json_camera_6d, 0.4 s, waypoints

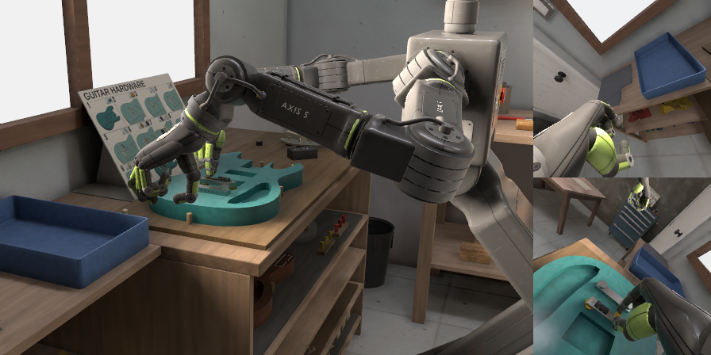R -133 -18 1427, -3 97 25, -34 22 -91, 0, tips 16 35 124, 17 56 126, 6 45 63, -10 43 56, -22 42 51. L -155 45 914, -1 96 29, 100 1 -1, 11, tips 17 -28 106, 17 -65 108, 7 -44 74, -10 -40 66, -21 -39 59. Base. Camera 496, 1 -96 -29
{"right": {"position": [-0.133, -0.018, 1.427], "rotation": [0.940, 0.112, -0.322, -0.340, 0.224, -0.913], "gripper": 0.000, "thumb": [0.016, 0.035, 0.124], "index": [0.017, 0.056, 0.126], "middle": [0.006, 0.045, 0.063], "ring": [-0.010, 0.043, 0.056], "little": [-0.022, 0.042, 0.051]}, "left": {"position": [-0.155, 0.045, 0.914], "rotation": [0.015, -0.290, 0.957, 1.000, 0.015, -0.011], "gripper": 0.011, "thumb": [0.017, -0.028, 0.106], "index": [0.017, -0.065, 0.108], "middle": [0.007, -0.044, 0.074], "ring": [-0.010, -0.040, 0.066], "little": [-0.021, -0.039, 0.059]}, "base": [0.000, 0.000, 0.000]}

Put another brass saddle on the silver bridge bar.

{"right": {"position": [-0.132, -0.017, 1.429], "rotation": [0.934, 0.127, -0.335, -0.356, 0.227, -0.907], "gripper": 0.000, "thumb": [0.018, 0.047, 0.120], "index": [0.018, 0.044, 0.121], "middle": [0.006, 0.045, 0.063], "ring": [-0.010, 0.044, 0.055], "little": [-0.021, 0.041, 0.052]}, "left": {"position": [-0.154, 0.044, 0.914], "rotation": [0.020, -0.289, 0.957, 1.000, 0.019, -0.016], "gripper": 0.011, "thumb": [0.017, -0.028, 0.106], "index": [0.018, -0.066, 0.108], "middle": [0.007, -0.044, 0.074], "ring": [-0.010, -0.040, 0.066], "little": [-0.022, -0.039, 0.059]}, "base": [0.000, 0.001, 0.000]}
